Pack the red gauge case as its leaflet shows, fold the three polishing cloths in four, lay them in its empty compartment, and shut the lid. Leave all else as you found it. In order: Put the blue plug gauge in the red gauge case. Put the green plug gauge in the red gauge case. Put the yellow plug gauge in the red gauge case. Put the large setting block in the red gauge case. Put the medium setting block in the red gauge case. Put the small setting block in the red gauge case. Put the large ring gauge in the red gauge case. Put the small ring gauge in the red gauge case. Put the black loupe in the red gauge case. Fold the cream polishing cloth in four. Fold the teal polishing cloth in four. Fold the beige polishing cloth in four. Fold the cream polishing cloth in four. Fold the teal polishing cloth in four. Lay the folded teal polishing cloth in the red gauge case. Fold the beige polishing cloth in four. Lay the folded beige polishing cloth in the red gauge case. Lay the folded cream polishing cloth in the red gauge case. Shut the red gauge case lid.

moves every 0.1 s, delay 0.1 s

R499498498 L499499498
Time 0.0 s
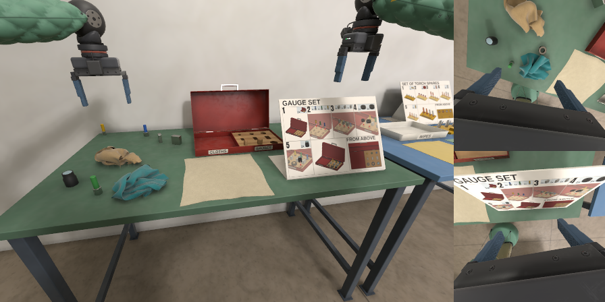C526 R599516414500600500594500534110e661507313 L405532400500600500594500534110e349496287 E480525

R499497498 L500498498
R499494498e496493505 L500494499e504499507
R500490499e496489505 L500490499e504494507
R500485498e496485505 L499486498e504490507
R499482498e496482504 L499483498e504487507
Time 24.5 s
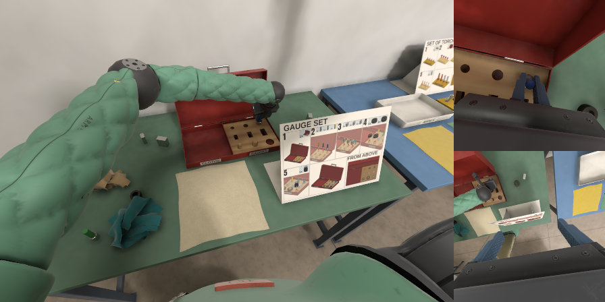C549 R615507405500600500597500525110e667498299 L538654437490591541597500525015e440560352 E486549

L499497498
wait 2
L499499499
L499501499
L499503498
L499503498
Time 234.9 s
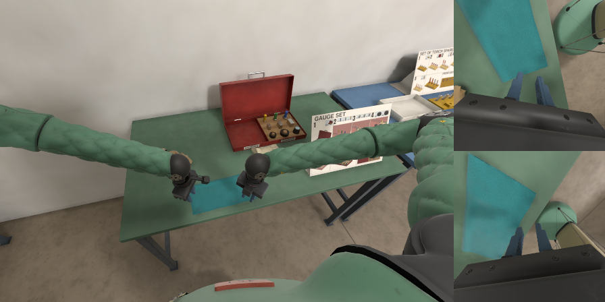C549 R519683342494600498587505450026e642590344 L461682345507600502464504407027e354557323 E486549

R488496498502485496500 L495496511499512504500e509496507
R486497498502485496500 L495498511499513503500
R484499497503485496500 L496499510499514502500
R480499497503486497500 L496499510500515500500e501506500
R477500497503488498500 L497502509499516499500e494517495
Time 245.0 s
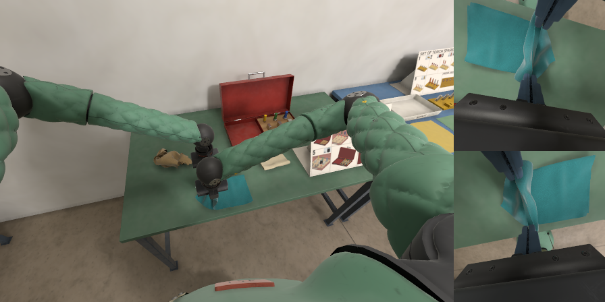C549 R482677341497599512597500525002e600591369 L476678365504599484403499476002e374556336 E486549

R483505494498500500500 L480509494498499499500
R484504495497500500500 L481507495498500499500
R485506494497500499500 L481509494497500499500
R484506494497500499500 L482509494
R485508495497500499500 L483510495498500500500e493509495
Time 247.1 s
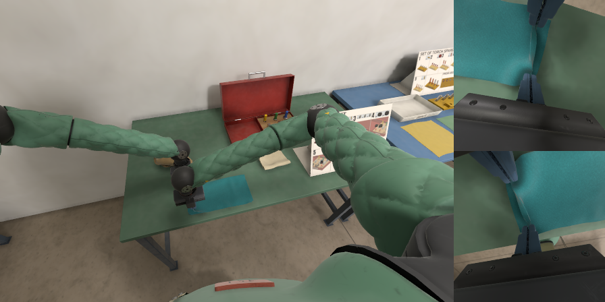C549 R463692336500600500597500525002e579603370 L454697359507596472403500475002e361568326 E486549

R498503498500500499500
R496507497500500498500
R496509497500499498500
R496508497
R497504498501500499500
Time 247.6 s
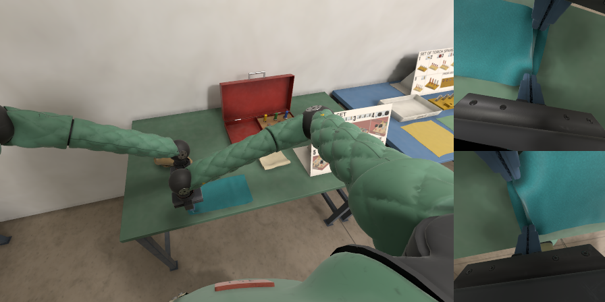C549 R461695336502600500597498526002e575605370 L454697359507596472403500475002e361569326 E486549

hold
hold
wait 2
R501499499
R502499500
hold
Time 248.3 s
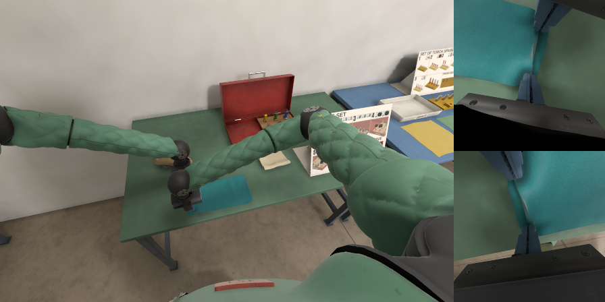C549 R461696336503600501597497525002e574606370 L454697359507596472403500475002e361569326 E486549

hold
hold
R499499498500500499520
R497499497500500498528
hold
R499499498500500500521
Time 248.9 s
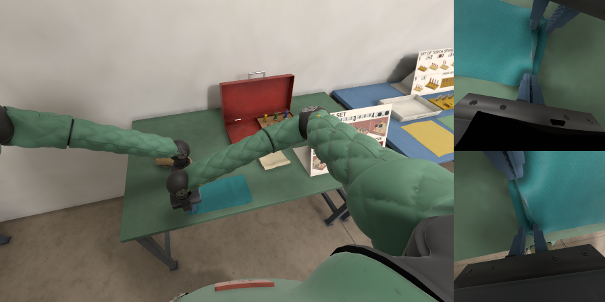C549 R460696335505600501597495525030e572606370 L454697359507596472403500475002e361568326 E486549

R499500498
R500500497
R500501498
R500502499
R500502499
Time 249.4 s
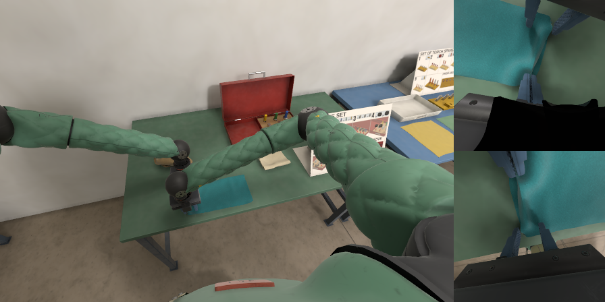C549 R459697335505600501597495525038e572606370 L454697359507596472403500475002e361568326 E486549

R501502498
R501502499
R501502499
R501502499
R500502499
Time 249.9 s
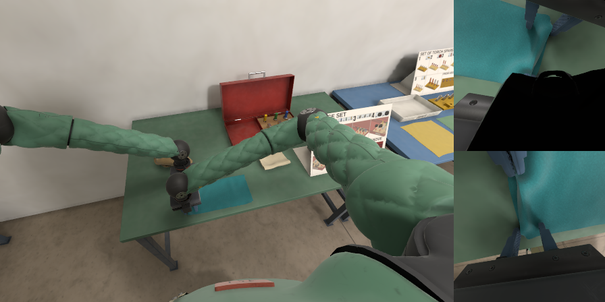C549 R459699335504600501597495525038e572607370 L454697359507596472403500475002e361568326 E486549

hold
hold
R501501499500500499494
hold
R500501499501500498493
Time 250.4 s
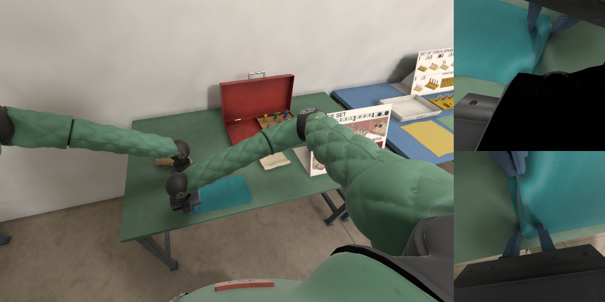C549 R459699335505600501597495525032e571607370 L454697359507596472403500475002e361569326 E486549

hold
R501501499500501499492
R501501499500501499500
R501501499500500498494
hold
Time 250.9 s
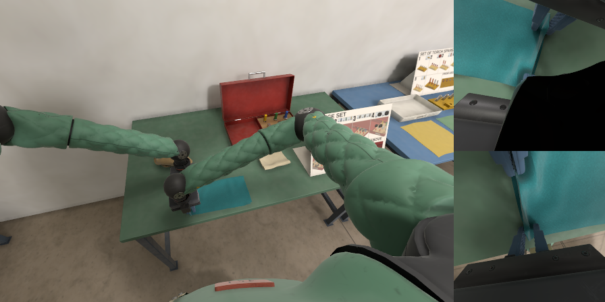C549 R459698335509600502596491525012e569607370 L454697359507596472403500475002e361569326 E486549

hold
hold
R500501499501500500495
hold
R501502499
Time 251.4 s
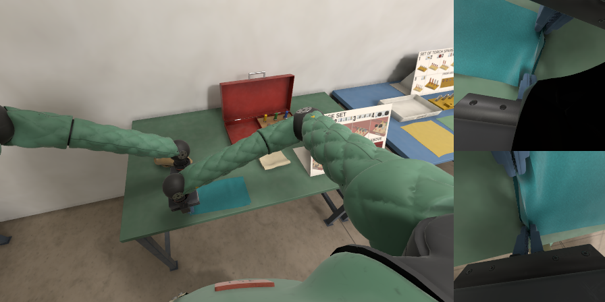C549 R459698335509600502596490525007e568607370 L454697359507596472403500475002e361569326 E486549

hold
R501502499500500500497
hold
hold
hold
R501502499500500501497
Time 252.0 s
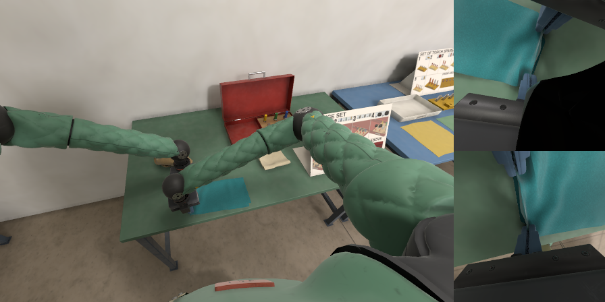C549 R459698335510600502596490525003e568607370 L454697359507596472403500475002e361569326 E486549

hold
hold
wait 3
R502499499500500499500 L502497500500500498500
R503497500500501498500 L503494500501500496500
R504493500500501498500 L503492499502500494500
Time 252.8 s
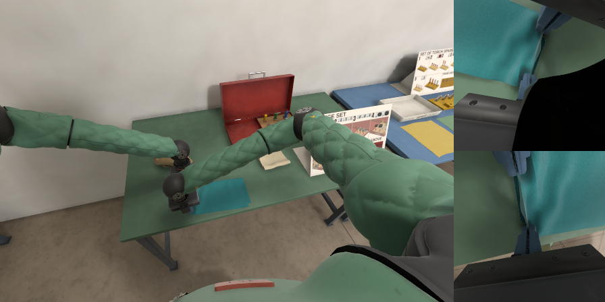C549 R459698335510599502596490525003e568606370 L455696360509596472403502475002e359569325 E486549

R505489499501500497500 L504490499502500492500
R507486499501500497500 L507488500502500492500
R509485500501501497500 L509486501502500494500e495501496
R512482501 L513484501501501496500e501499501
R515480502500501498500 L516482502501501497500e505499504
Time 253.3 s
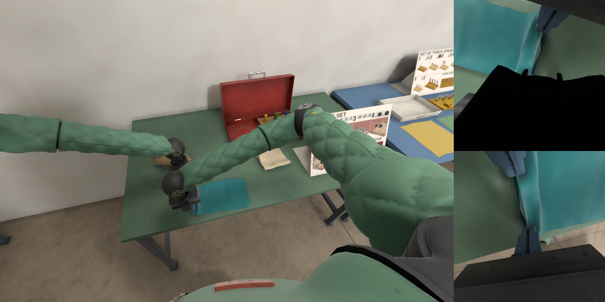C549 R463692336515599504596485523003e570602372 L458691360520595475404514476002e355568322 E486549

R518480502 L518482502500501499500e510498508
R520480502500501500500 L520481503e514497511
R522481503500501502500 L522481503499501503500e519495515
R523482503499501504500 L524482503499501504500e524494518
R525484503498502505500 L526483504499502505500
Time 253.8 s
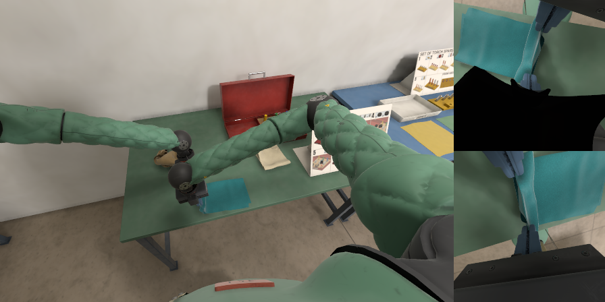C549 R473682337514599503597486522003e583595372 L468681362519595474403514478002e362563328 E486549

R526486503498502505500 L526486504499502506500
R528489504499502506500 L528488504499502506500
R528492504499502507500 L528491504499502506500e537498521
R526496503499501507500 L527495504499501507500e540499521
R526499503498501507500 L527499504499501508500e542502520
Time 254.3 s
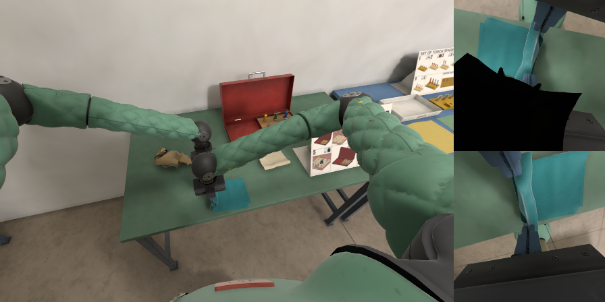C549 R487676340502600500598498519003e606591366 L482676364508595471402502481002e379559338 E486549

R526503503498501507500 L526504503499501508500e542507518
R525506503499501508500 L526507503499501508500e544508517
R525510502499501508500 L525510503499501507500e544512515
R524512503499501507500 L524511503500501507500e543512513
R523514503499501506500 L522514503500500506500e542515511
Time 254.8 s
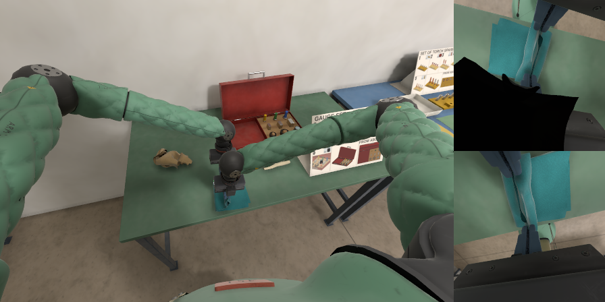C549 R500680342488599498598512517003e628590355 L496680367494595469402488483002e400562346 E486549

R521516502499500506500 L521515503500500506500
R518515502499500505500 L519514503500500504500
R516515501499500503500 L517514502500500503500
R513514501 L513513501
R511513500 L510512501
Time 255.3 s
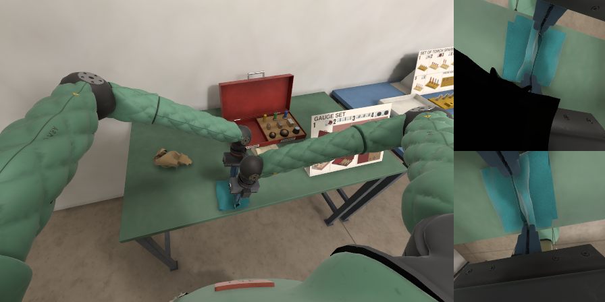C549 R510689344480598496597520516003e638590346 L506688369486594468404479483002e414568349 E486549

R509511500 L507510500
R506508500 L506507500
hold
R500500498
hold
